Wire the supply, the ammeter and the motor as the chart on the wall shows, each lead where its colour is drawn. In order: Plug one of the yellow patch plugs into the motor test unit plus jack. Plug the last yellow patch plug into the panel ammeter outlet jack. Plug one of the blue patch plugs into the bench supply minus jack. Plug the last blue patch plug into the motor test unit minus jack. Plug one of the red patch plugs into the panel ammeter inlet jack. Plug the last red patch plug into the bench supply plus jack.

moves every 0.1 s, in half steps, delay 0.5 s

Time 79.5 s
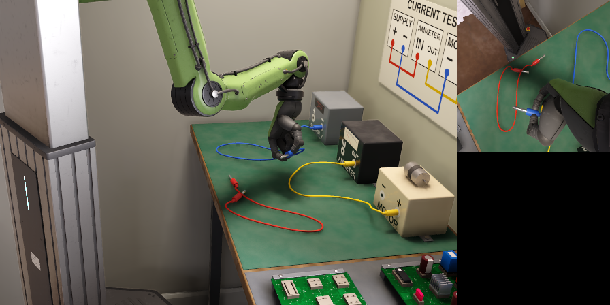C525 R546637539525554420478584550001t517535606i521557607m507545563r490543555e490594518

R533500482516588450500
R534504479517586452500
R534508479519586451500
R536512478520586452500t504515492
R535514476521584454500
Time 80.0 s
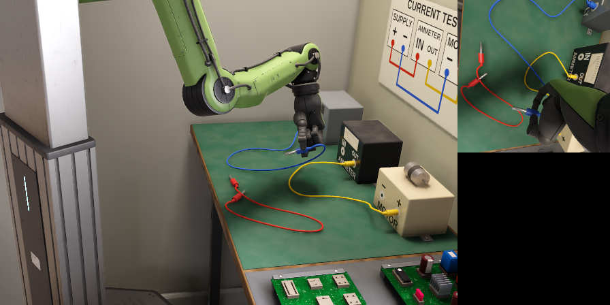C525 R553635535483561423557570543001t517535606i521557607m507545563r490543555e497591512

R533518477521584454500
R532524476524584455500
R530530477527584456500
R529534475527586456500
R528540476528584457500
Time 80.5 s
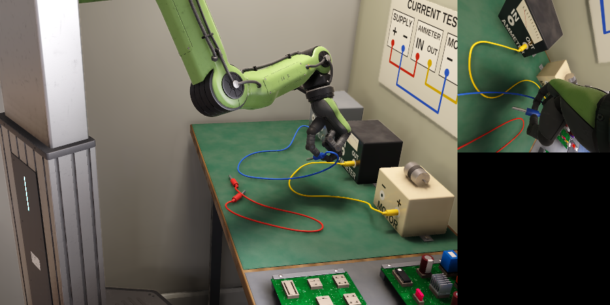C525 R560638531466582454593536494001t517535606i521557607m507545563r490543555e500587504

R526546477529582459500
R525544483530576461500
R527540486527566464500
R527532491525554468500
R525522494522542475500
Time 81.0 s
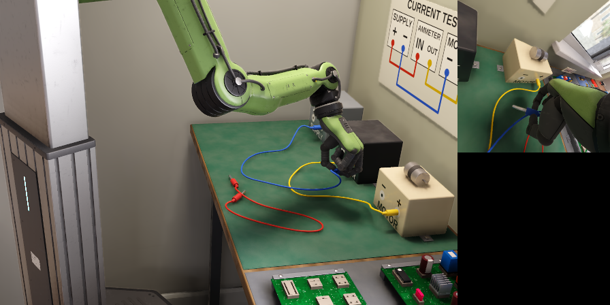C525 R570646527484599497571509430001t518535606i521557607m507545563r490543555e500586501

R515512498514524484500t503513493i500488493
Rt503508496i499492496
Rt503506497i499494497
hold
Ri501495497
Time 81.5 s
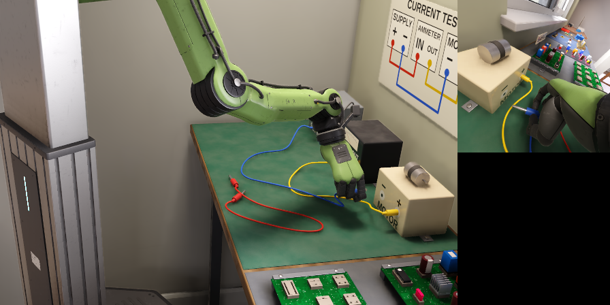C525 R578657524522595521522516404001t518535606i521557607m507545563r490543555e500587503

Rt500507497
R507500500501492497500
R519500500503482493500
R524502502502482492500
R523500503
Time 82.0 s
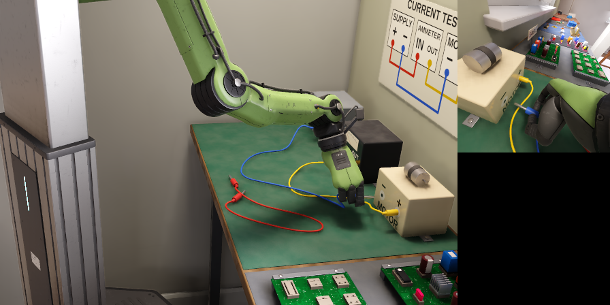C525 R580658524528593523516519403002t520534606i518557608m507545563r490543555e500587503

R519498505
R516500504500500500500
R511500503t498507497i501492497
hold
hold
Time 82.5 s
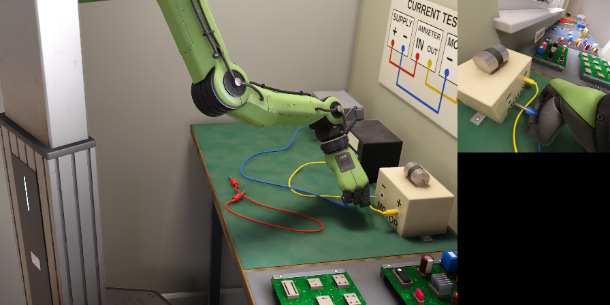C525 R583658524529592527527520406002t520534606i518557608m507545563r490543555e501586503

hold
R501500502
R511498503t500510496i502490495
R519498505t500510495i502490494
R516500504
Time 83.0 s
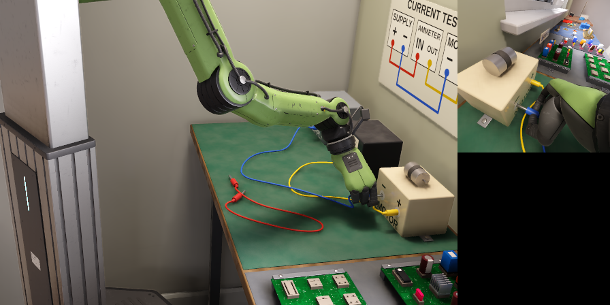C525 R586658525529592527527520406002t518534606i518557608m507545563r490543555e502586504

R512498504t501512494i502488493
R512498504t502514493i503486492
R514500503t502516492i503485491
R514500503t503518490i504483489
R515500505t503519489i504482488
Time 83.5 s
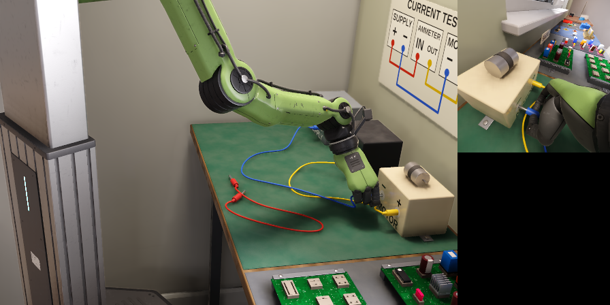C525 R588658525529592527526520406001t517534606i518557608m507545563r490543555e504585506

R523500507502498499500t503520488i504481487
R529500508
R534498510
R540498511
R538500509
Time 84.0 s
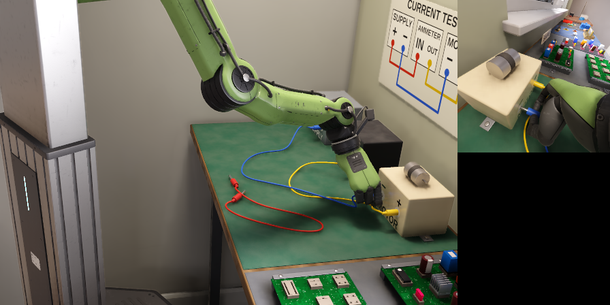C525 R589658525529592527526520406001t517535606i519556608m507545563r490543555e505585507

hold
hold
R515500505t505515493i503485491
R501500502t502505498i501494498
R498502501500498500500t500499500i500500499
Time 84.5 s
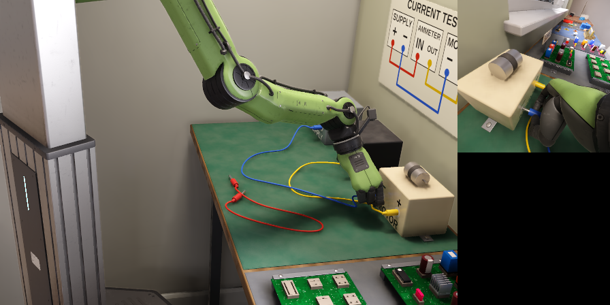C525 R590658525528592527526520406001t513535605i518557608m507545563r490543555e507585509

Rt499498499i500502499
Rt499497499i500503499
Rt499496501i500503500
Rt501495501i499506500m500499505r500498505
R497500499t503497501i499504500m500499506r500497506
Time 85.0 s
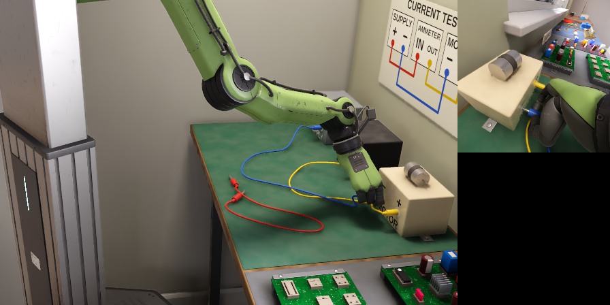C525 R590658525529591528527520406001t514535606i518557608m507545563r490543555e505585507

R490496499t504500500m500500506r500497507
R485494498498500501500t503504500i500495500m499500508r500500507
R486496497t502505500i501495500
R489498497i501495500m500500504
Rt500503500i500495500
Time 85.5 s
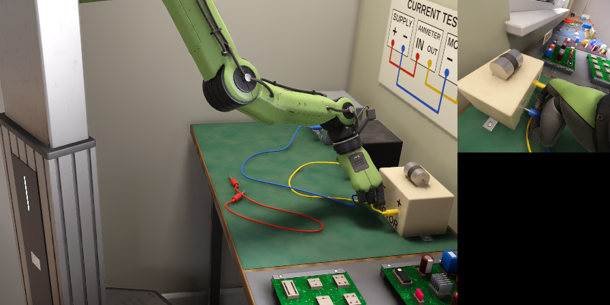C525 R590658526529592528527520406010t514529606i518563608m507544565r490541558e505585507

Ri500495500
Rt500499500i500499500
Rt501502498i501496497m500500499r500500499
Rm500500498r500500498
Rt500504499i501495498m500500497r500500497
